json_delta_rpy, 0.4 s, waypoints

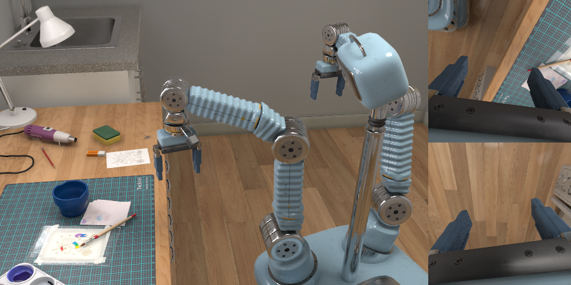R 425 -174 180, 3 2 -100, 7 100 2, 94. L 157 486 182, -2 1 -100, 5 100 1, 94. Camera -893 825 902, 80 -34 -50, -39 -92 0

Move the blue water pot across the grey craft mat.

{"right": {"position": {"x": 0.4, "y": 154.0, "z": -24.5}, "rotation": {"roll": 12.4, "pitch": -5.4, "yaw": -22.6}}, "left": {"position": {"x": 29.5, "y": 63.9, "z": -11.5}, "rotation": {"roll": 3.7, "pitch": 4.5, "yaw": -15.9}}}
